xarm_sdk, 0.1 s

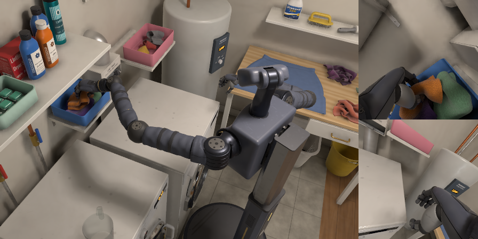R 459 -376 986, 22 11 -97, 97 -15 21, 42, tips 15 19 124, 21 75 125, 4 75 125, -13 76 122, -27 78 109. L 826 337 1117, 37 28 -88, -78 -42 -46, 11, tips 14 -33 124, 21 -59 125, 4 -59 125, -12 -54 122, -27 -55 109. Base. Camera -346 933 2224, 46 -53 -71, -71 -70 6
right.set_servo_cartesian([459.2, -376.1, 986.2, 168.0, -8.2, 82.6])
right.set_gripper_position(371)
right.move_thumb(14.9, 18.5, 124.4)
right.move_index(21.2, 75.4, 125.2)
right.move_middle(3.9, 75.4, 125.2)
right.move_ring(-12.7, 75.9, 121.6)
right.move_little(-27.3, 77.6, 109.0)
left.set_servo_cartesian([826.1, 337.1, 1116.7, -152.5, 3.6, -59.6])
left.set_gripper_position(97)
left.move_thumb(14.2, -33.0, 124.5)
left.move_index(21.4, -59.2, 125.4)
left.move_middle(4.1, -58.5, 125.3)
left.move_ring(-12.3, -53.9, 122.3)
left.move_little(-27.2, -55.3, 109.2)
base.move(0.0, 0.0, 0.0)

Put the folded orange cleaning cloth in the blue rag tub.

right.set_servo_cartesian([459.3, -376.1, 986.1, 168.0, -8.2, 82.6])
right.set_gripper_position(373)
right.move_thumb(15.0, 18.3, 124.4)
right.move_middle(3.9, 75.7, 125.2)
right.move_ring(-12.7, 75.7, 121.6)
right.move_little(-27.2, 77.8, 108.7)
left.set_servo_cartesian([824.5, 336.1, 1116.0, -153.2, 3.5, -59.7])
left.set_gripper_position(58)
left.move_thumb(15.2, -34.4, 123.5)
left.move_index(20.8, -60.2, 124.9)
left.move_middle(4.1, -60.5, 124.8)
left.move_ring(-12.3, -59.9, 121.2)
left.move_little(-27.7, -61.3, 109.2)
